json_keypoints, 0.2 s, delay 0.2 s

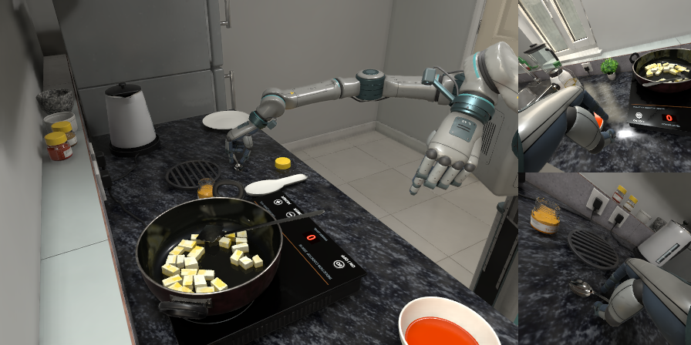R 786 -190 17, 10 10 -99, 99 5 11, 5, tips 15 31 122, 15 65 122, 7 36 86, -9 32 78, -19 32 70. L 439 336 240, 27 -15 -95, -47 -88 0, 5, tips 15 -30 122, 15 -65 123, 7 -36 87, -9 -31 78, -19 -32 70. Camera 720 883 592, 0 -86 -50, -100 2 -3
{"right": {"points": [774.2, -201.9, 135.4, 773.8, -190.6, 15.3, 798.9, -189.3, 18.0], "thumb": [14.8, 30.6, 121.9], "index": [15.4, 65.2, 122.5], "middle": [6.5, 36.4, 86.3], "ring": [-8.6, 31.6, 77.9], "little": [-18.6, 31.8, 70.2]}, "left": {"points": [406.2, 353.5, 353.7, 433.1, 324.9, 239.6, 445.0, 347.1, 239.6], "thumb": [14.6, -30.3, 122.1], "index": [15.4, -64.8, 122.6], "middle": [6.5, -36.0, 87.1], "ring": [-8.6, -30.9, 78.1], "little": [-18.6, -32.0, 70.3]}}

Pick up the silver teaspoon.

{"right": {"points": [775.2, -201.8, 134.4, 777.2, -190.4, 14.5, 797.5, -189.4, 16.7], "thumb": [14.9, 38.0, 122.0], "index": [15.4, 61.0, 122.0], "middle": [6.5, 36.5, 86.5], "little": [-18.3, 32.0, 70.4]}, "left": {"points": [407.0, 353.4, 353.6, 433.8, 325.0, 239.4, 445.6, 346.9, 239.5], "thumb": [14.7, -30.1, 122.1], "index": [14.7, -64.9, 123.0], "middle": [6.5, -36.1, 87.3], "little": [-18.2, -32.2, 70.5]}}
